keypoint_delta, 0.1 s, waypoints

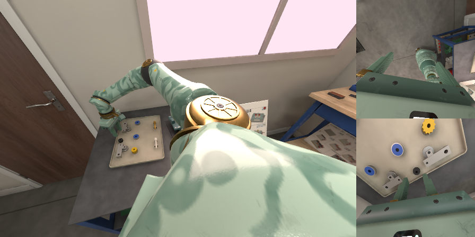R -342 506 446, 0 100 -1, -15 -1 -99, 37. L -496 173 -293, -1 100 0, 27 0 96, 110. Base. Head -74 42. Camera 598, 0 67 74, 100 0 0

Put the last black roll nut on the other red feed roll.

R495520499495501500503500499 L499500499502499501502500501 B500500500 E502500
